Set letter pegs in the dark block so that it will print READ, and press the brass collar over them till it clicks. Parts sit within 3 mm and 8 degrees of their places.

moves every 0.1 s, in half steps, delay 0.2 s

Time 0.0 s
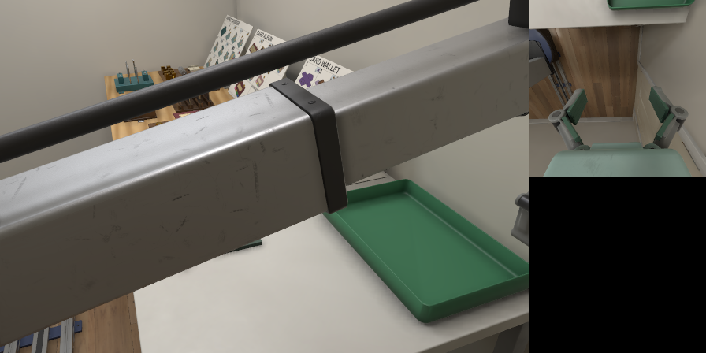C528 R578572346500600500594500535096e555521338

hold
B502500500
B508500500
B516500500
B524500500
B532500500
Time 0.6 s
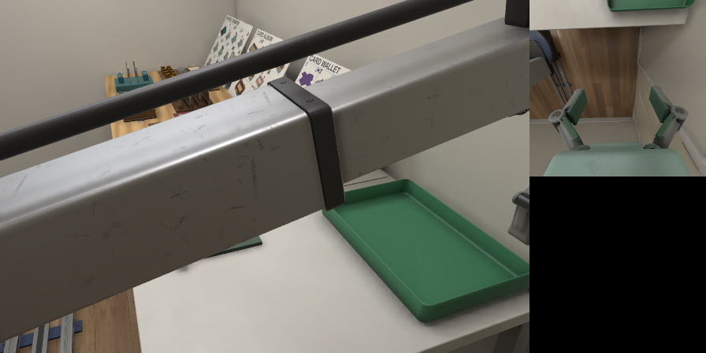C528 R577572349500600500594500535096e554521341

B539500500
B546499499
B552499499
B557500500
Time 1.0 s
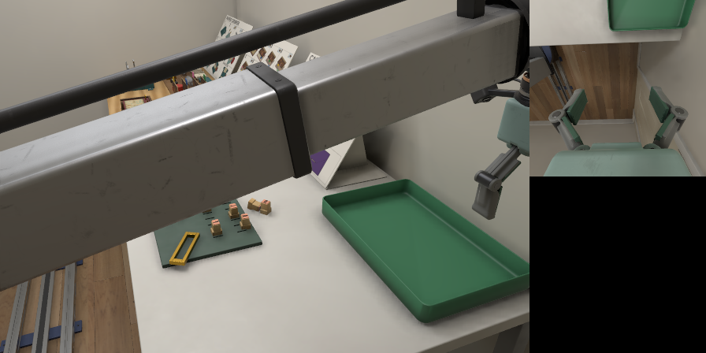C528 R572572364500600500594500535096e549521356

B561500500
B565500500
B568500499
B570499499
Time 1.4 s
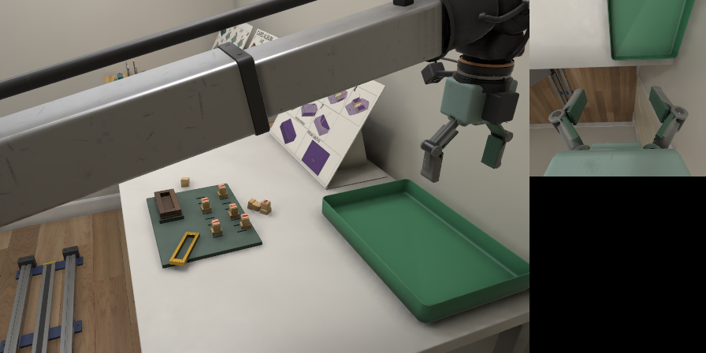C528 R563572389500600500594500534096e540521381

B572499500
B572500500
B571500499
B570500499
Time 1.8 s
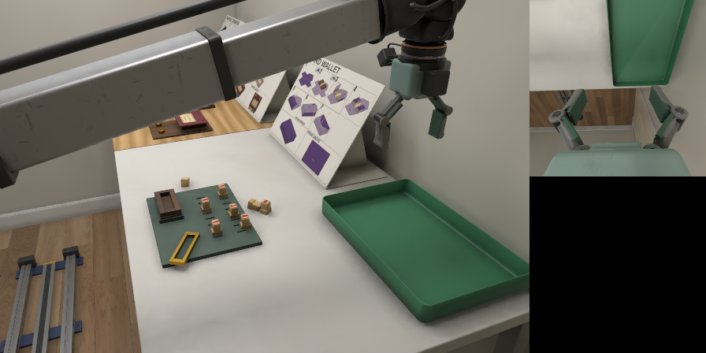C528 R553572418500600500594500534096e530521409

B568500500
B564500500
B560500500
B555500499
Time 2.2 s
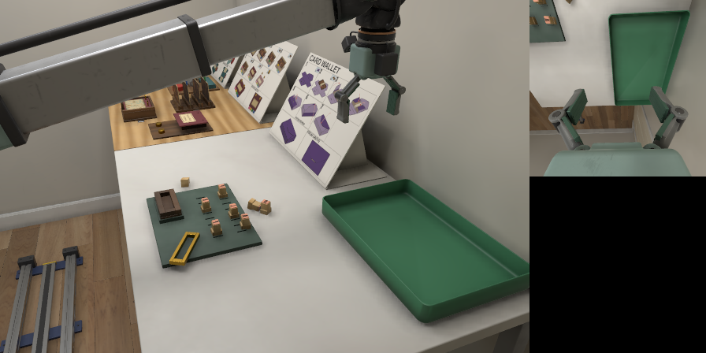C528 R543572445500600500594500534096e520521437

B550500499
B543500500
B536500500
B529500500
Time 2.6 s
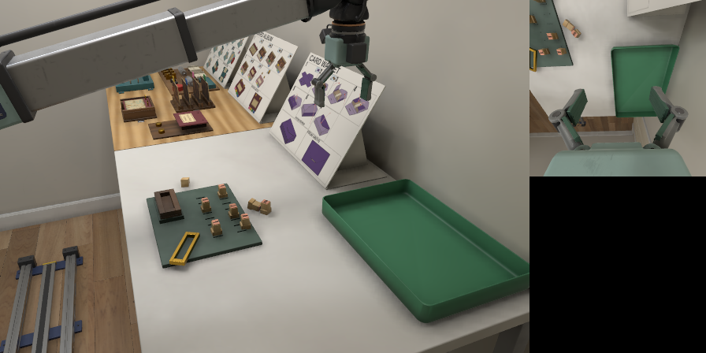C528 R535572465500600500594500534096e512521457

B522500500
B514500500
B506500500
hold
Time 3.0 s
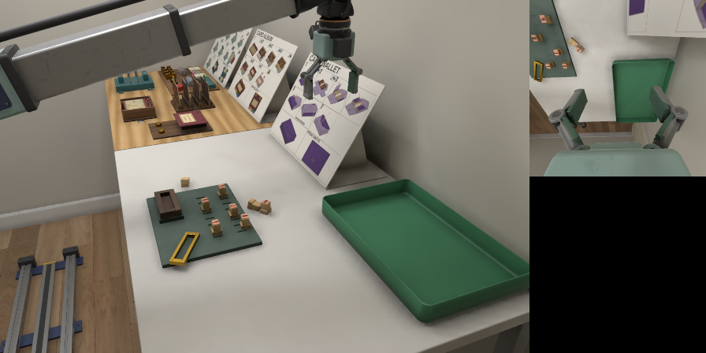C528 R532572475500600500594500534096e509521467

hold
R481518496500520500460
R461538491500544500460
R440560485500574500460
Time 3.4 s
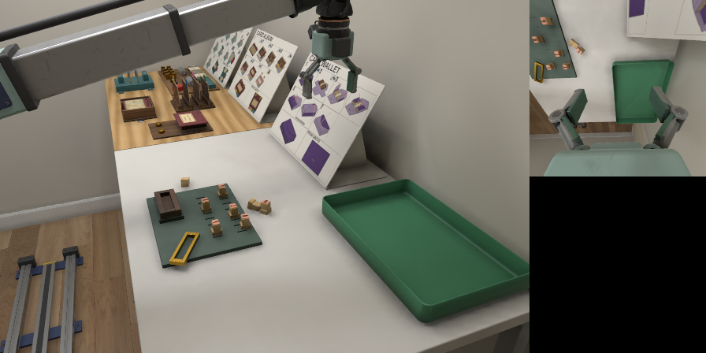C528 R532573474500600500595500532096e509521467

R429570483500596500500
R424572481500610500460
R426572483500616500480
R429570483500618500500
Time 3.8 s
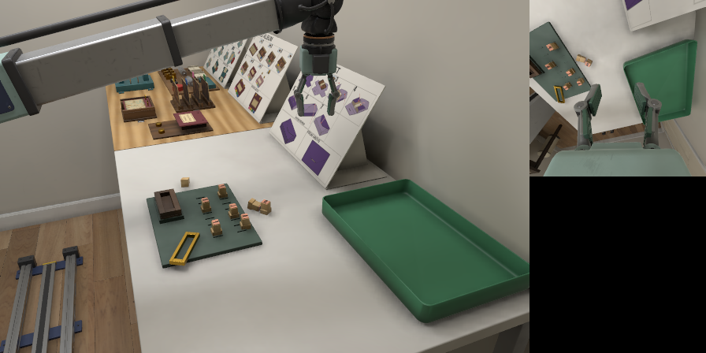C528 R522583472500600500599500487056e498530464

R431566483500618500500
R433566484500620500500
R436566484500620500500
R442570487500620500500
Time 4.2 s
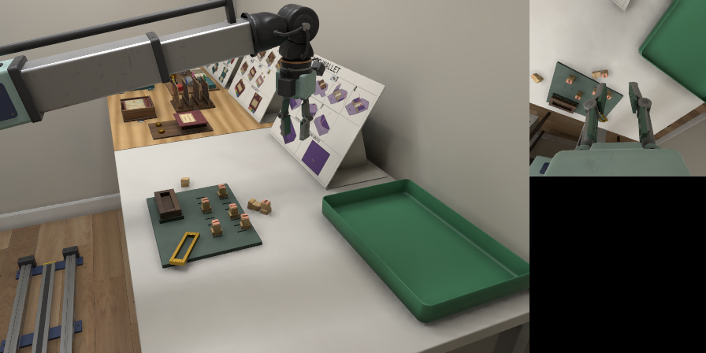C528 R511594469500600500571500430037e487540461

R446576488500620500500
R450584489500620500500
R457592490500618500500
R467596491500612500500
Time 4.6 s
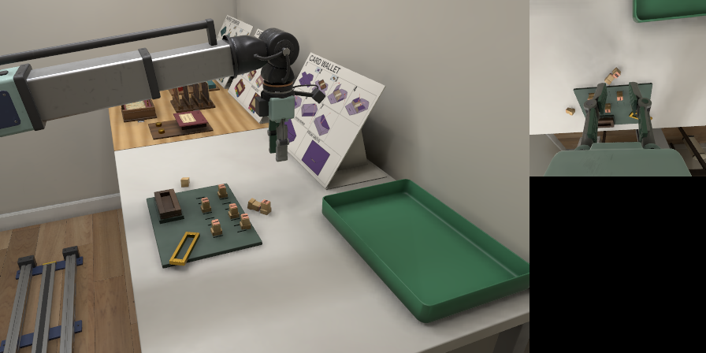C528 R502605467500600500514500401037e478550459

R476598494500600500500
R484584496500576500500
R491568497500552500500
R497544500500530500500
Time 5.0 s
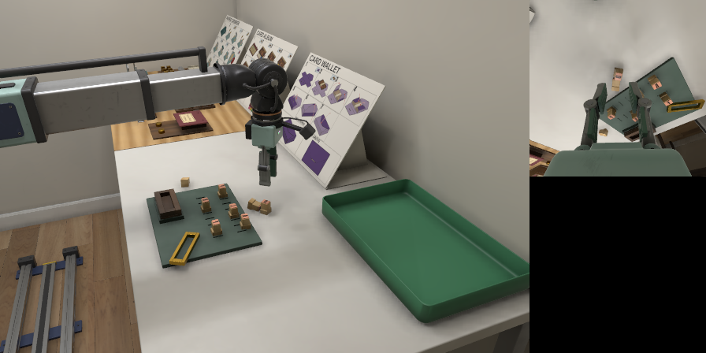C528 R497620466500600500459500409037e474564458

hold
R500508500
hold
hold
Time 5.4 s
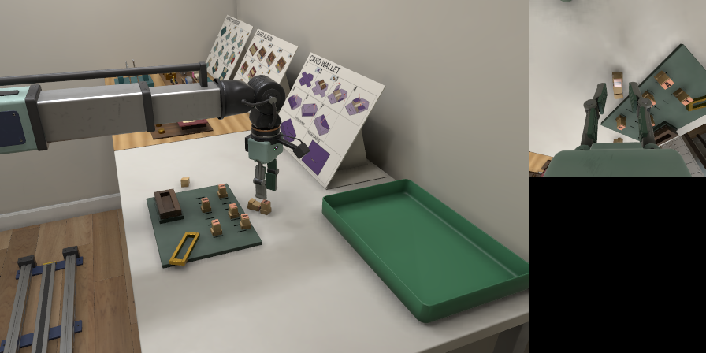C528 R497626466500600499447500415037e473568458

R500516500
R500532500501500499500
R500542500
R500542500
R500534500
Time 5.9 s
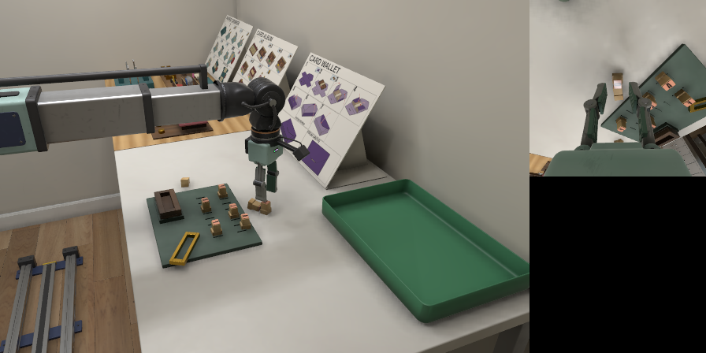C528 R497629466500600500447500415037e473572457

R500526500500500500471
R500516500
R500510500
hold
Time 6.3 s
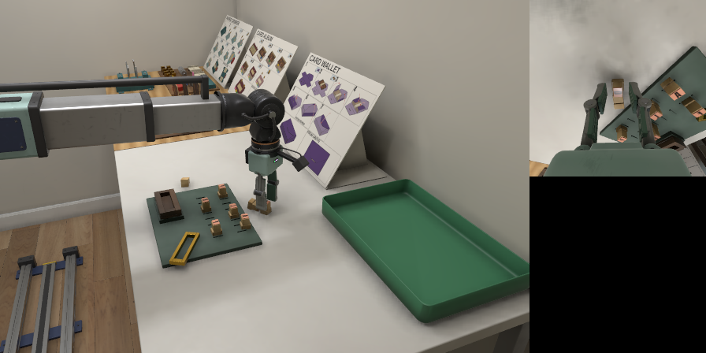C528 R497634466500600500447500415029e473576457

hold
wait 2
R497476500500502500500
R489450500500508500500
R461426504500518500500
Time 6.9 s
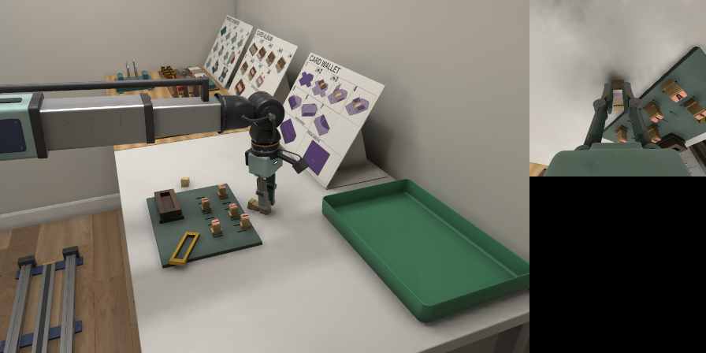C528 R497634466500600500447500415015e473575457

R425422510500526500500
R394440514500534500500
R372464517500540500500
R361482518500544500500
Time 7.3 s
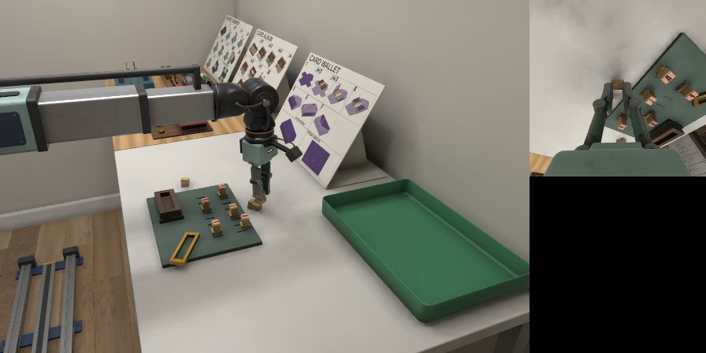C528 R490624467501600500439500421016e464566458

R356494519501548501500
R355498518501548501500
R355500518501548501500
R358502518501544501500
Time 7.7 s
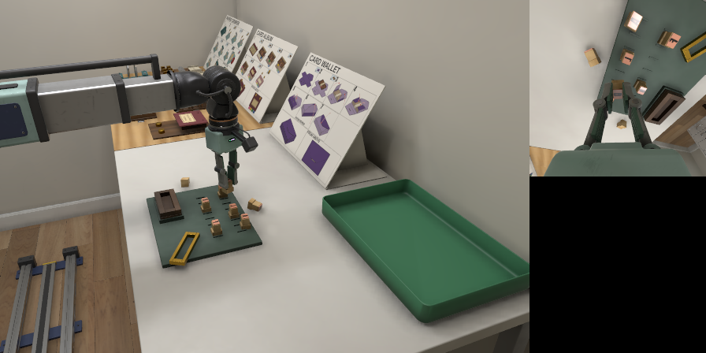C528 R468621469501600500422501438015e442564459

R363504518500540500500
R379506516500532500500
R400508513500524500500
R430514508501516501500
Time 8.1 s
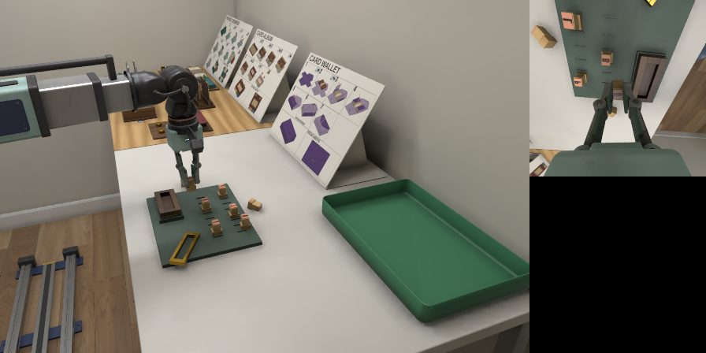C528 R446621472501600500409501458015e421564460

R458518504
R479516502
hold
hold
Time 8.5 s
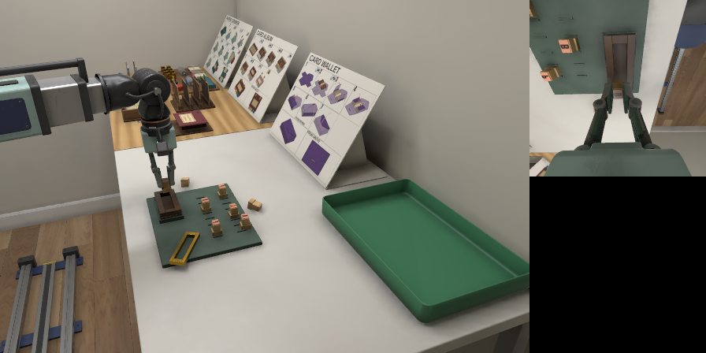C528 R435623473501600500406501466015e413566460

hold
hold
R500502500497500500500
R501504501
R501508501496500499500
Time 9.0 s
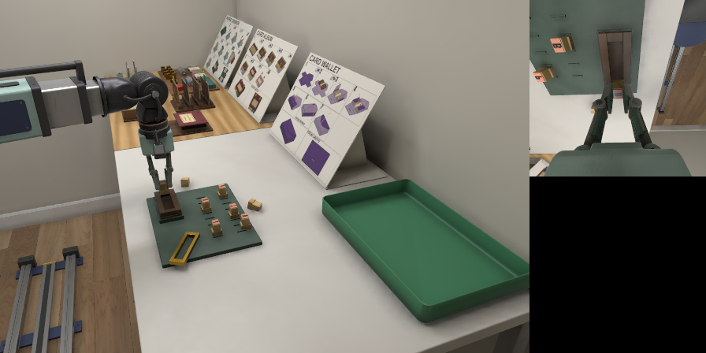C528 R434624473501600500406501466015e413567460

R501510501
R501514501
R501514501
R500516500
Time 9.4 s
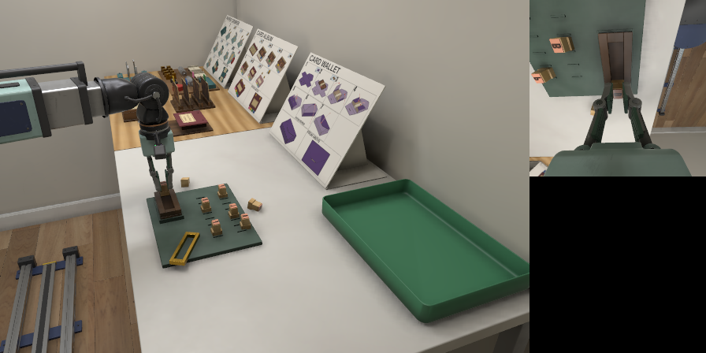C528 R434626474501600499406501466015e413568461

R499514501
R499514501
hold
hold
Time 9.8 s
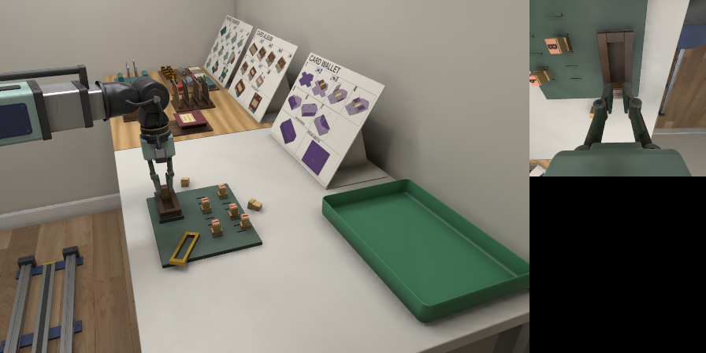C528 R434628474501600498406501466015e413570461

hold
R500502500
hold
R500502500500498500513
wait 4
